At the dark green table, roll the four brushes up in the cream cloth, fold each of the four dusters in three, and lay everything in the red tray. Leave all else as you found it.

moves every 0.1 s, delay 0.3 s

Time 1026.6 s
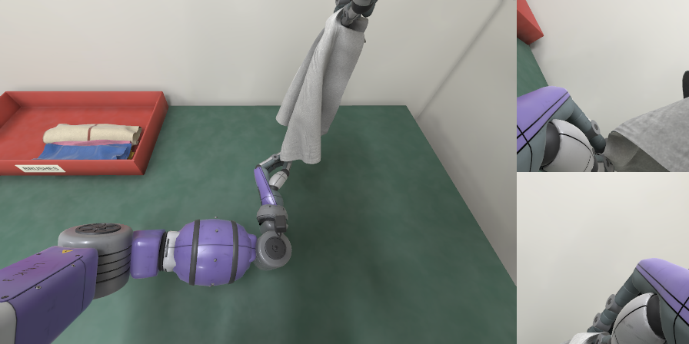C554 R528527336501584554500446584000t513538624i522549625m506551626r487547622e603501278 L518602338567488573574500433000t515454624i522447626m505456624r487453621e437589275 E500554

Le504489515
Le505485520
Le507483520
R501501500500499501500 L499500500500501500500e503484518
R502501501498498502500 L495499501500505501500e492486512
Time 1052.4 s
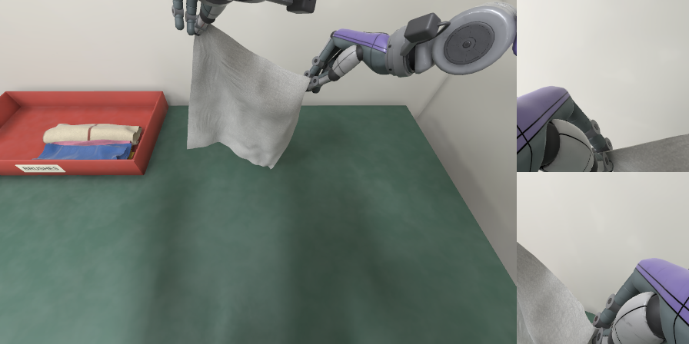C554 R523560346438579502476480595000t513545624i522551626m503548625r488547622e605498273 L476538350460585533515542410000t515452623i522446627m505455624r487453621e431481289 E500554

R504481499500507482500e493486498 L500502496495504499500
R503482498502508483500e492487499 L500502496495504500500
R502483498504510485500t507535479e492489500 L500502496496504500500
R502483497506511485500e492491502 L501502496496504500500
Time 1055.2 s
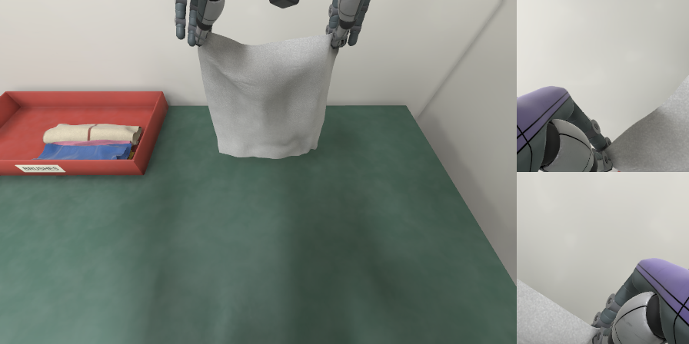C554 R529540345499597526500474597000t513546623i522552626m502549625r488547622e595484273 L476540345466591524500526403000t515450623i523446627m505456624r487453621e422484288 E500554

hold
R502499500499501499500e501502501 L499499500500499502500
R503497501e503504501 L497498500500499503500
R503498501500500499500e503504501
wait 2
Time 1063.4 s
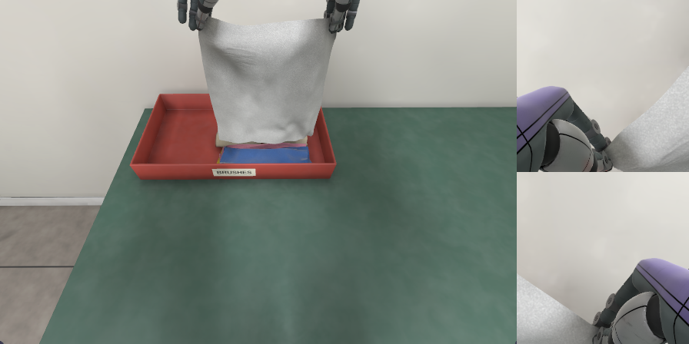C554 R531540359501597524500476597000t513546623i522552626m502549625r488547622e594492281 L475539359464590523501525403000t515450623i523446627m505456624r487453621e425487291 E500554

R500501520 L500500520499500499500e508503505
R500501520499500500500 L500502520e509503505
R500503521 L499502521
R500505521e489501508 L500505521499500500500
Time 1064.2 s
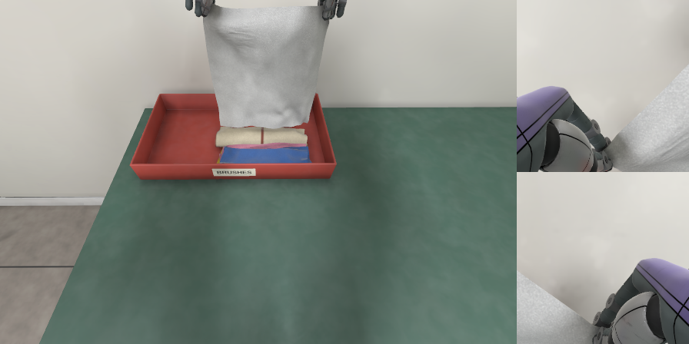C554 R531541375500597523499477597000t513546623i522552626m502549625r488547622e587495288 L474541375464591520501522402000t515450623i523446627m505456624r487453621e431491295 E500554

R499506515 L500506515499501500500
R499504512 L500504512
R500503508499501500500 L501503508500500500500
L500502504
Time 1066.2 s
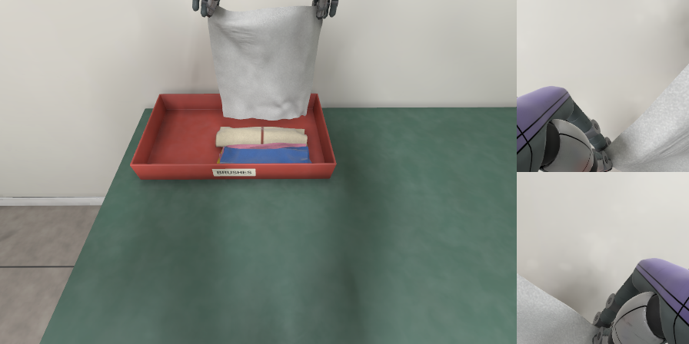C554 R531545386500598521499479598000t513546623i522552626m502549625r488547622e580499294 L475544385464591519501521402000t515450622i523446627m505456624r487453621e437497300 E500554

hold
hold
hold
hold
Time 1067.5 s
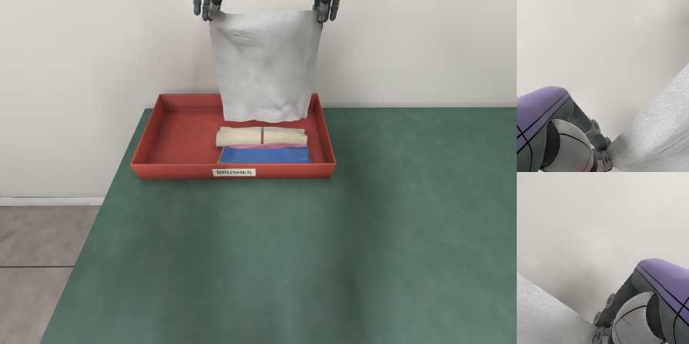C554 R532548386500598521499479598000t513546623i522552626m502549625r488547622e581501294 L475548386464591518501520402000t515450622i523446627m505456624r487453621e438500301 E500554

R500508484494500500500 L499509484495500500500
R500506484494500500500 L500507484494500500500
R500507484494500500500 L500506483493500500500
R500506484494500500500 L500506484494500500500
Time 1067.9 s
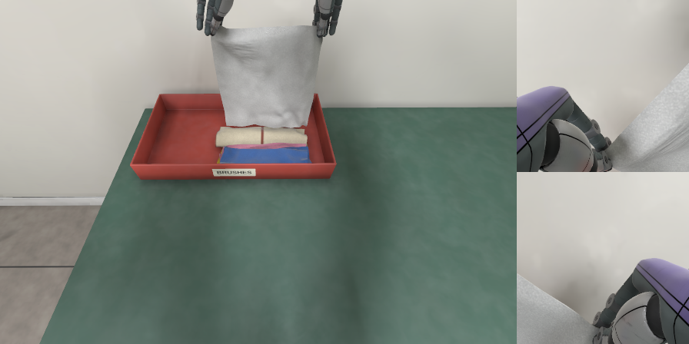C554 R532553382500599516499484599000t513546623i522552626m502549625r488547622e583501294 L475553382464592515501517401000t515450622i523446627m505456624r487453621e436500301 E500554

R500507484494500500500 L500507484494500500500
R500508485493500500500 L500509485493500500500
R500510486492500500500 L500510486492500500500
R500510487493500500500 L500510486492500500500
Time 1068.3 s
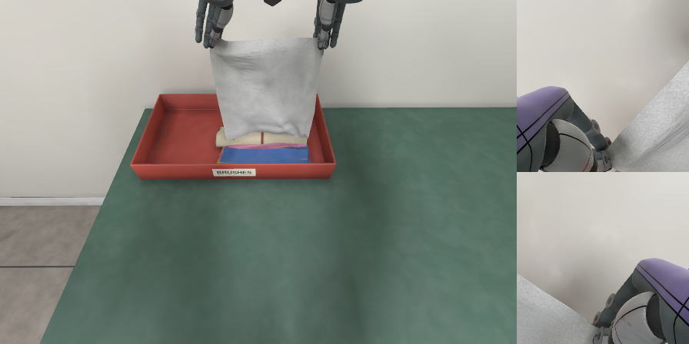C554 R532556375500600508499492600000t513546623i522552626m502549625r488547622e585501292 L475556375464593507501508400000t515450622i523446627m505456624r487453621e434499300 E500554

R500511486493500500500 L500510486493500500500
R500511486492500500500e500499499 L500511486493500500500e498499500
R500511486492500500500 L500511487492500500500
R500511487492500499500 L501512487492500500500
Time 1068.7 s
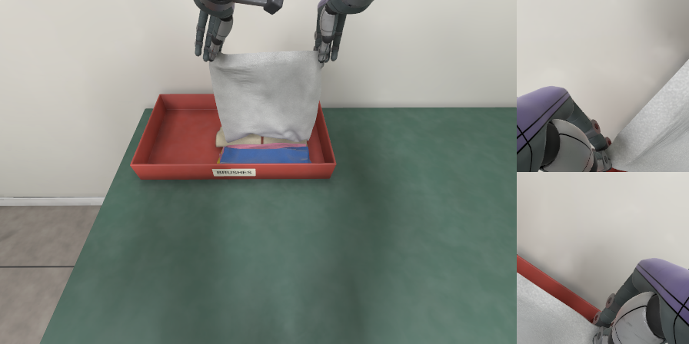C554 R532560369500600499499501600000t513546623i522552626m502549626r488547622e586502292 L475560369464593498501498400000t515449622i523446627m505456624r487453621e433500300 E500554

R501512487492500499500 L501512487492500499500
R500512488493500500500 L500512487493500500500
R500512487493500500500 L499512487493500500500
R500513487492500500500 L500512487492500500500
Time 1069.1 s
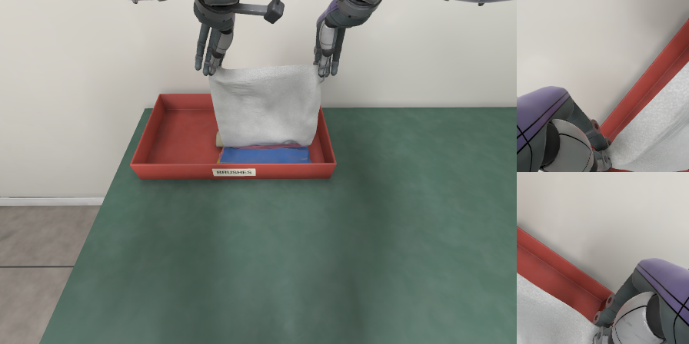C554 R532564363500599488499512599000t513547623i522553626m502549626r488547622e586502292 L475564362464593488500488401000t515449622i523446627m505456624r487453621e432500300 E500554

R500513488492500500500 L500512488492500500500
R500513488492500500500 L500513488492500500500
R500513488493500500500 L500513488493500500500
R500513488493500500500 L500513488493500500500
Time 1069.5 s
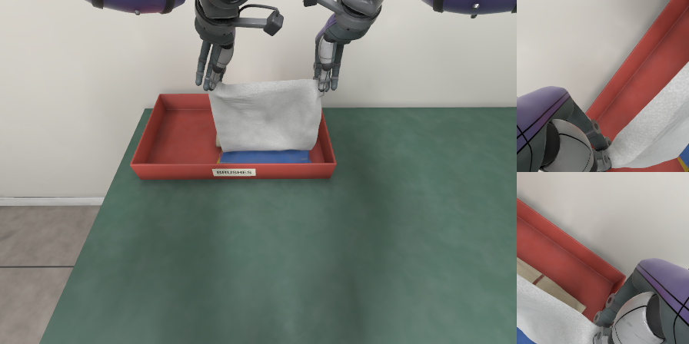C554 R532569357500597477499523597000t513547623i522553626m502550626r488547622e587504292 L475569357464591479500477403000t515449622i523446627m505456624r487453621e431503301 E500554

R500513488493500500500 L500514488493500500500
R500512490493500500500 L500513489493500500500
R500512491494500500500 L500511491494500500500
R500509493495500500500 L500509493495500500500e502502501
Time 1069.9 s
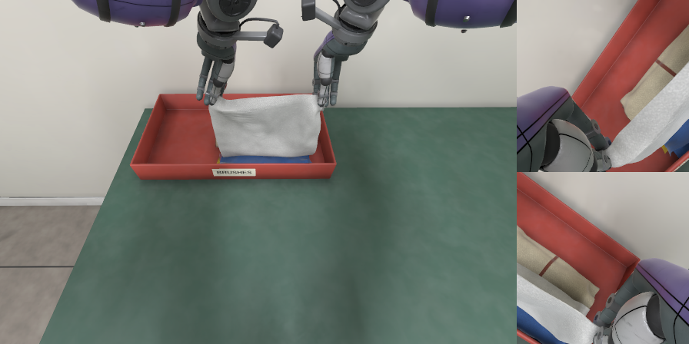C554 R532575351500594466499534594000t513547623i522553626m502550626r488547622e587507293 L475575351464588468500466406000t515449622i523446627m505456624r487453621e431506302 E500554

R501506495496500499500 L500507495496500500500
R501503498
hold
hold
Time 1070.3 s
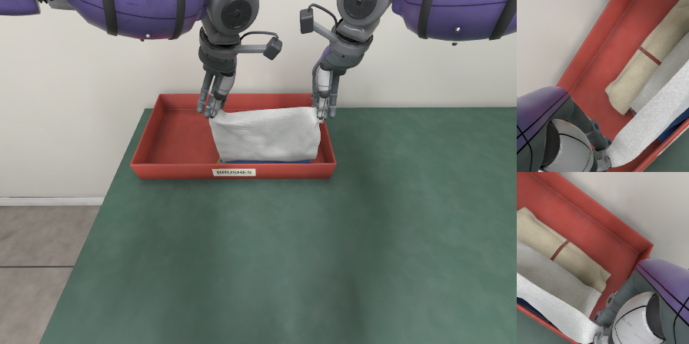C554 R532579347500591459499541591000t513547623i522553626m502550626r488547622e587508294 L475579347464585461500459409000t515449622i523446627m505456624r487453621e432508302 E500554

hold
hold
hold
hold
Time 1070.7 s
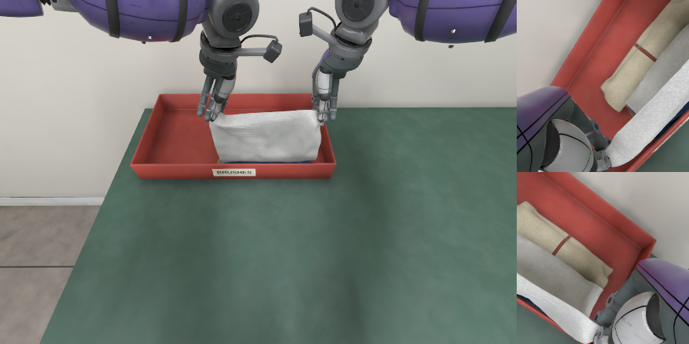C554 R532580347501590457499543590000t513547623i522553626m502550626r488547622e586509294 L475580346464584460500457410000t515448622i523446627m505456624r487453621e432508303 E500554

hold
hold
hold
hold
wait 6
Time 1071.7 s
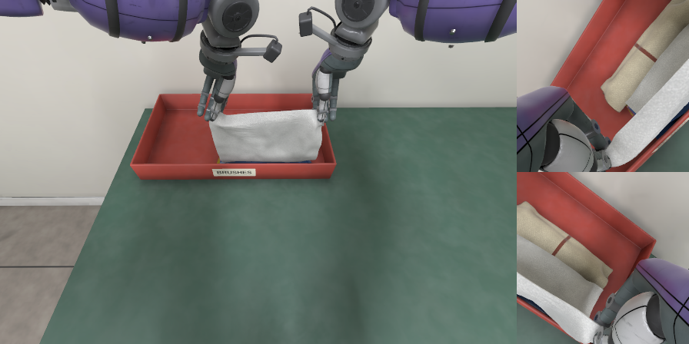C554 R532580347501590457499543590000t513547623i522553626m502550626r488547622e586509294 L475580346464584460500457410000t515448622i523446627m505456624r487453621e432508303 E500554

R499503501501500501500 L501503501501500500500
R499506503502500501500e499498500 L501506502502500500500
R500509505503500500500e498500501 L501509505503500500500
R499509507504500500500 L500510508504500500500
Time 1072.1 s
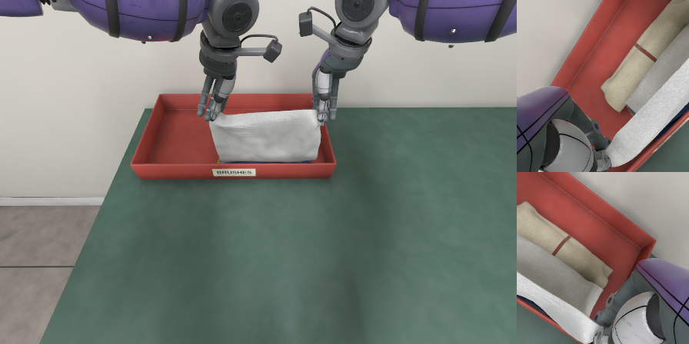C554 R532580347500591458499542591000t513547623i522553626m502550626r488547622e586509294 L475580347464585460500458409000t515448622i523446627m505456624r487453621e432508303 E500554

R499511509503500500500 L500511509504500500500
R500511510503500500500 L500511509503500500500
R500509511504500500500 L500510510503500500500
R500508510504501500500 L500509511503500500500
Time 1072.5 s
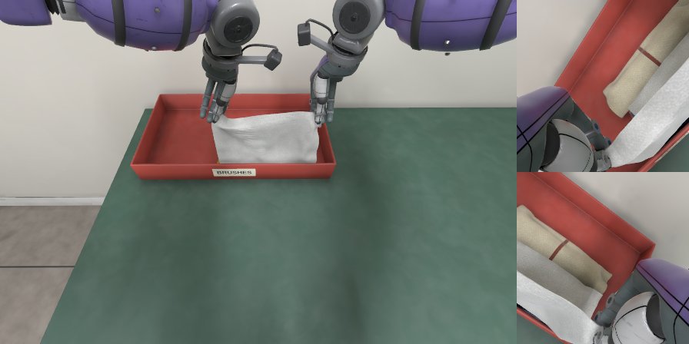C554 R532585350500592462499538592000t513547623i522553626m502550626r488547622e585510295 L475585350464586465501462407000t515449622i523446627m505456624r487453621e433511303 E500554

R500508511503501500500 L500508511504500500500
R500509511503500500500 L500508511504500500500
R500509511504500500500 L500508512503500500500
R500508511504500500500 L499508512503500500500
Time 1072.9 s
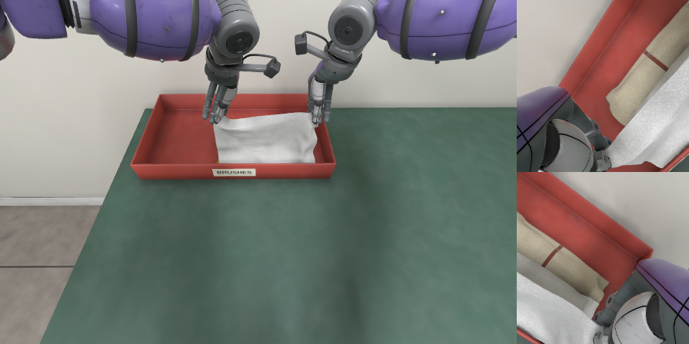C554 R532588355500594466500534594000t513547623i522553626m502550626r488547622e584513297 L475589354464588468501466406000t515449622i523446627m505456624r487453621e434513304 E500554

R500508511503500500500 L500509511504500500500
R500509511503500500500 L500509510504500500500
R500509511504500500500 L500509511503500500500
R500509511504500500500 L500509511503500499500
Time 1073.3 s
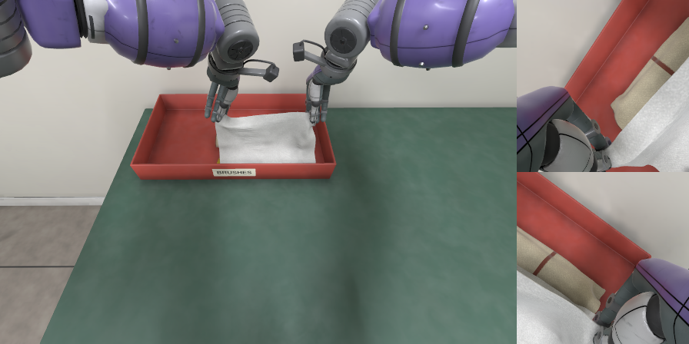C554 R532592359500596471500529596000t513547623i522553626m502550626r488547622e582515298 L475592359464589473501471404000t515449622i523446627m505456624r487453621e436516305 E500554

R500509510503500500500 L500509510503500500500
R500509511503500500500 L500509510504500500500
R500509511504500500500e495504503 L500510511504500500500
R500509510504500500500e494504504 L500510510503500500500
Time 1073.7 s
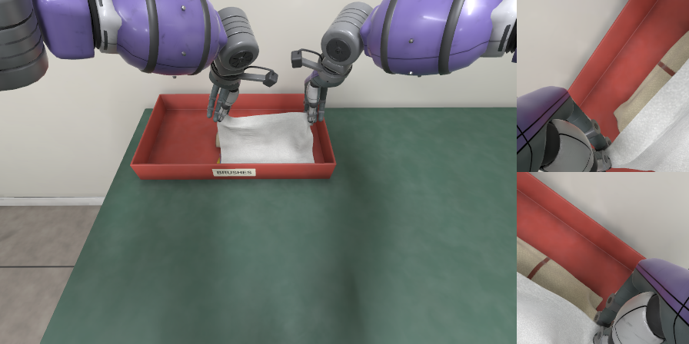C554 R532595363500597475499525597000t513547623i522553626m502550626r488547622e581517299 L475595363465590476501474403000t515449622i523446627m505456624r487453621e437518306 E500554

R500509510504500500500e494505504 L500509511503500500500
R500509510503500500500 L500508511504500500500
R500510511503500500500 L500510510504500500500
R500510511503500500500 L500510510504500500500e503513501
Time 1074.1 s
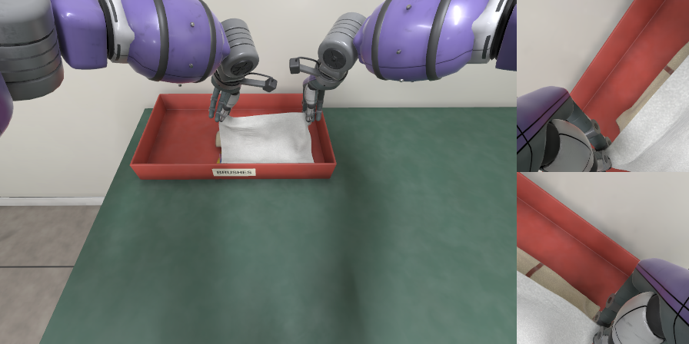C554 R532599368500598479499521598000t513547623i522553626m502550626r488547622e579519300 L475599368464591480501479402000t515449622i523446627m505456624r487453621e439522306 E500554

R499509510503500501500 L499509509503500500500
R500507508503500500500 L499508509503500500500
R500506506503500500500 L500506507
R500504505 L500504504
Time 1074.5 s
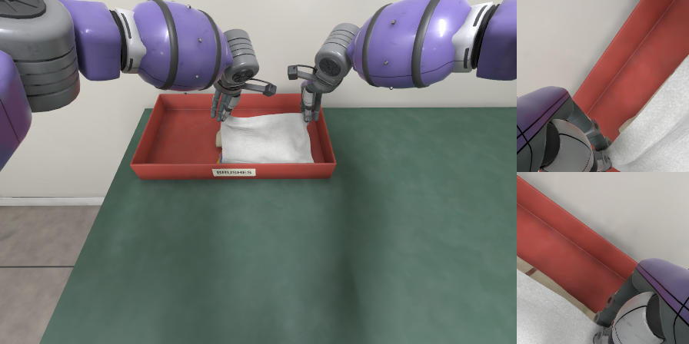C554 R532603373500599484499516599000t513547623i522553626m502550626r488547622e576523301 L475603372464592485501484401000t515449622i523446627m505456624r487453621e441525307 E500554

L500501502501500500500
hold
L500500500
hold
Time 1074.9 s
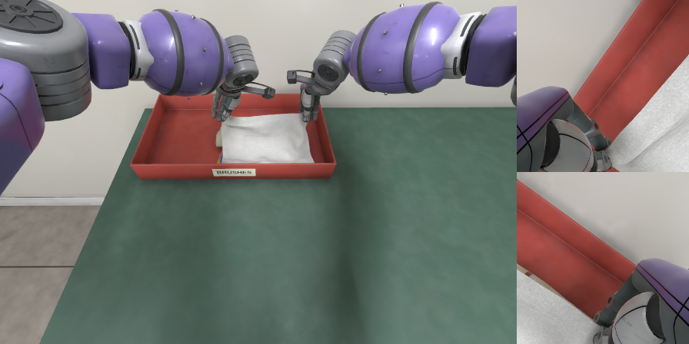C554 R532605375500599486499514599000t513547623i522553626m502550626r488547622e575525302 L475605375464592487501486401000t515449622i523446627m505456624r487453621e443529307 E500554

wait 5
R500502498501500500500 L500503498501500500500
R501505496502500500500 L501506496
R501508493503500500500 L501508493502500500500
R501509492 L500509491503500499500
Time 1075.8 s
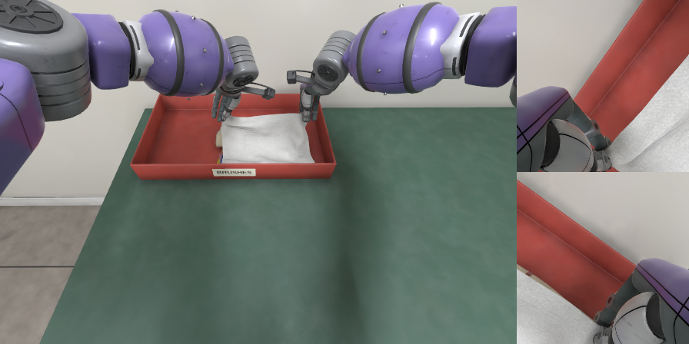C554 R532605375500599487499513599000t513547623i522553626m502550626r488547622e575525302 L475605375464593487501487401000t515449622i523446627m505456624r487453621e443529307 E500554

R501510490502500500500 L500509490
R500509489 L500509490501500500500
R500508489501500500500 L500508489501500501500
R500508490501500500500e504499498 L500508489501500500500
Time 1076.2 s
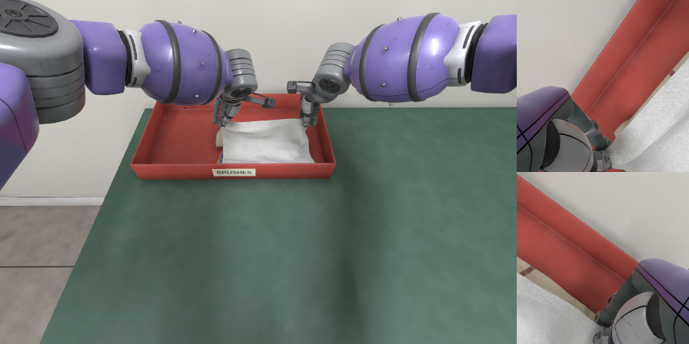C554 R532609372500600490499510600000t513547623i522553626m502550626r488547622e578526301 L475609371465593490501490400000t515449622i523446627m505456624r487453621e440530307 E500554

R500508489502500500500 L500508489501500500500
R499507489 L500508489501500500500
R500508489 L500508489
R501508490 L500508490
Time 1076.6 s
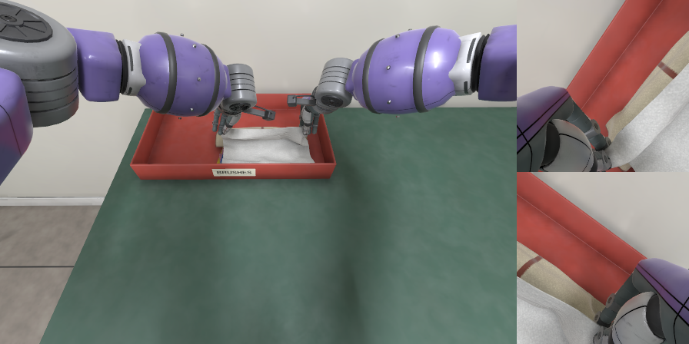C554 R532613367500600492499508600000t513547623i522552626m502550626r488547622e580526300 L475613367464593492501492400000t515449622i523445627m505456624r487453621e438530306 E500554

R501509490 L500509490e499500500
R500509490 L500509490
R500509489 L500508490
R500508490499500500500 L500508490
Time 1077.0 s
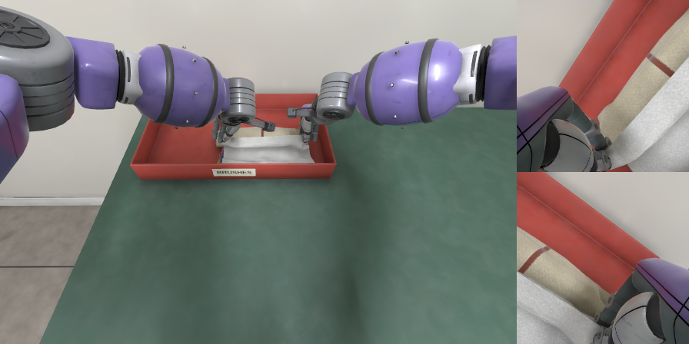C554 R532616363500600493499507600000t513547623i522552626m502550626r488547622e582527299 L475616362464593493501492400000t515449622i523445627m505456624r487453621e437531306 E500554

R500508490 L500508489499500500500
R500507490e502501499 L500507489
R500503489502500500500e504499498 L500503490501500500500
R500497490504500500500 L500498490504500500500
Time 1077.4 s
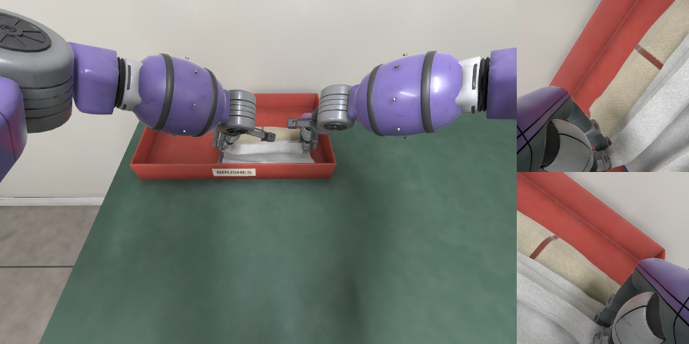C554 R532619359500600492499508600000t513547623i522552626m502550626r488547622e583529298 L476619358464593492501492400000t515449622i523445627m505456624r487453621e436532306 E500554

R500493492505500500500 L500493492505500500500
R500491495504500500500 L500491495505500500500
R500492498503500500500 L500492498
R500494499502500500500 L500494499502500500500
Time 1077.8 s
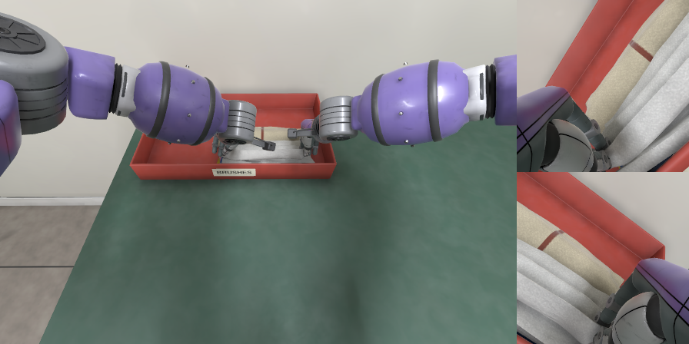C554 R532619355500600495499505600000t513547623i522552626m502550626r488547622e585529297 L475620354464593495500495400000t515449622i523445627m505456624r487453621e435532306 E500554

L500497500
hold
hold
R500497502501501500500 L500497502
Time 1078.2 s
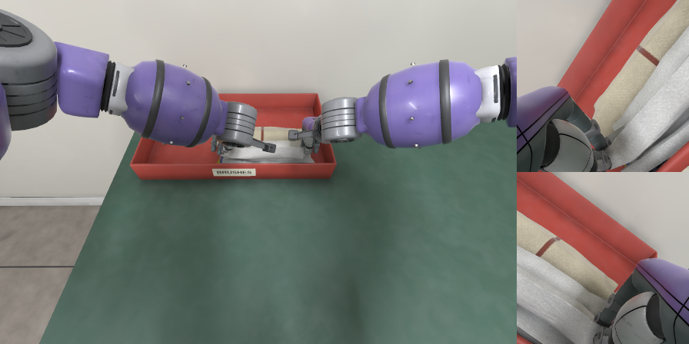C554 R532616354500600499499501600000t513547623i522552626m502550626r488547622e588528296 L475617354464593499500500400000t515449622i523445627m505456624r487453621e433530305 E500554

R500494504 L500494504
R500491506 L500491506501500500500
R500490508 L500489508
R500489510 L500489510
R500489511 L500489511e503492501
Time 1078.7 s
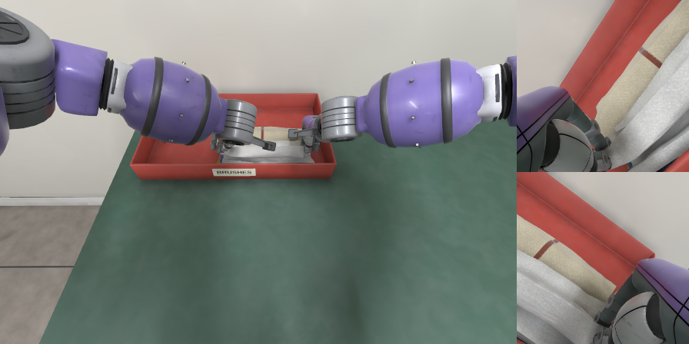C554 R532615355500600500500500600000t513547623i522552626m502550626r488547622e588528296 L475615354464593499500500400000t515449622i523445627m505456624r487453621e433530305 E500554

R500490511 L500490511e504493501
R500491512 L500491512e504495501
R500492513 L499492513
R500494513 L500495514
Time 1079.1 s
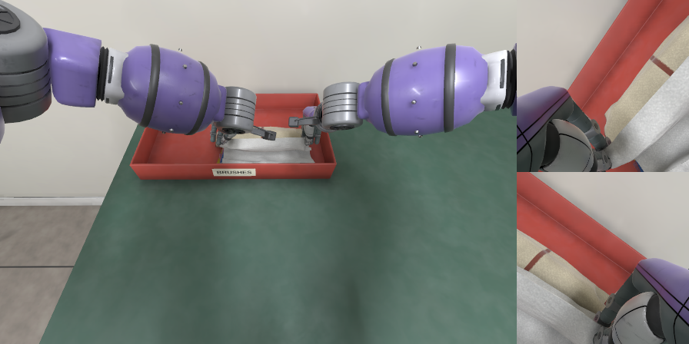C554 R532611359500600500500500600000t513547623i522552626m502550626r488547622e587525296 L475611358464593500500500400000t515449622i523445627m505456624r487453621e433527305 E500554

R500495515e492496504 L500495515
R500497515 L500496514
R500497515 L500497515
R500498514501500500500 L500499514
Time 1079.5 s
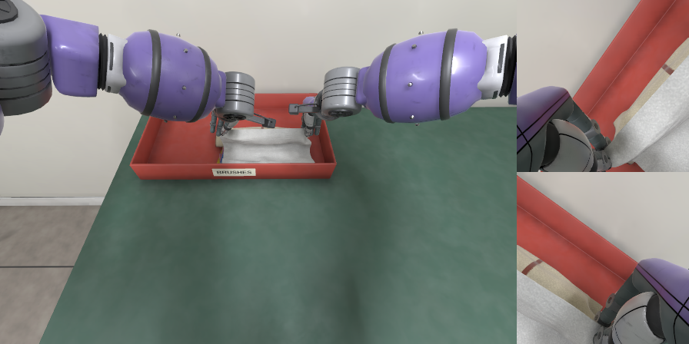C554 R532607365500600500500500600000t513547623i522552626m502550626r488547622e584523298 L475607364464593500500500400000t515449622i523445627m505456624r487453621e435526306 E500554

R500501513502500500500 L500501513502500500500
R500505511503500500500 L500505511503500500500
R500510506503500500500 L500510506503500500500
R500512501503500500500 L500512501503500500500
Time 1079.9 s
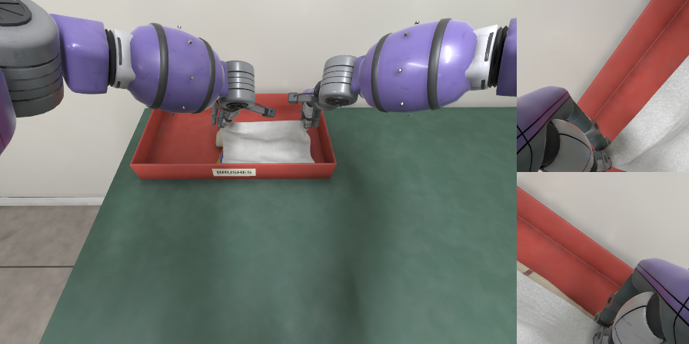C554 R532606370500600500500500600000t513547623i522552626m502550626r488547622e582523299 L475606370464593500500500400000t515449622i523445627m505456624r487453621e437527306 E500554

R500512494503500500500 L500511495503500500500
R500510490503500500500 L500510490503500500500
R500508487503500501500e506503497 L499509487503500500500e497500499
R500508486e506503497 L500508486
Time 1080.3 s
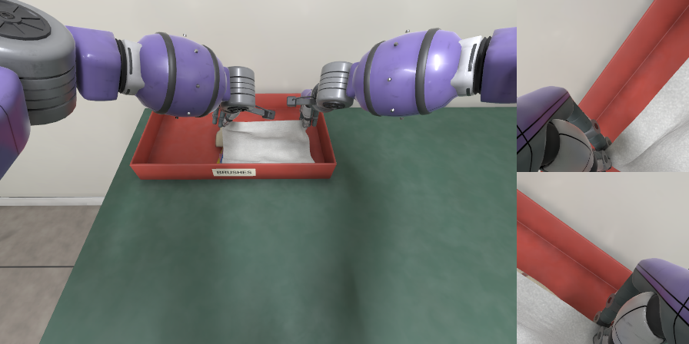C554 R532610373500600504500496600000t513547623i522552626m502550626r488547622e580527300 L475610373464593504501504400000t515449622i523445627m505456624r487453621e439530306 E500554

R500508487502500500500 L500507487502500500500
R500509487502500500500 L500509487502500500500
R500509488502500500500 L500509488502500500500
R500510488502500500500 L500510488502500500500
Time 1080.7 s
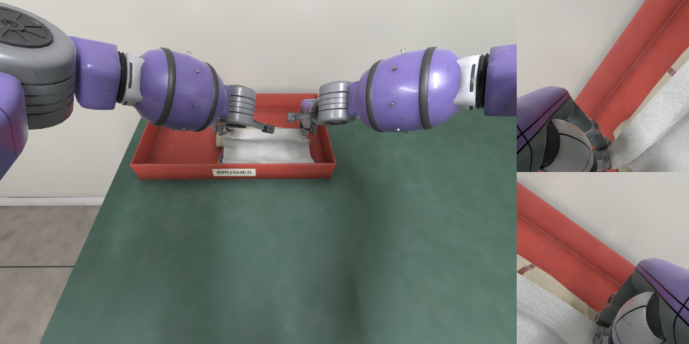C554 R532614369499600508500492600000t513547623i522552626m502550626r488547622e583529299 L475614368464593507500508400000t515449622i523445627m505456624r487453621e437531306 E500554

R500510488502500500500 L500510488502499500500
R500510488502500500500 L500510488502499500500
R500507488502500500500 L500507488502500500500
R500503489502500500500 L500503489502500500500
